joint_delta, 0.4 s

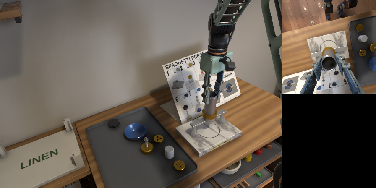R joints 15 30 -15 100 10 51 -36, 474 -220 209, 0 1 -100, -3 100 1, 43. Torso joints 411. Base. Camera 1 288 679, 76 -33 -55, -46 -88 -10

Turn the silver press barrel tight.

R415518387497576515962491 B500500500
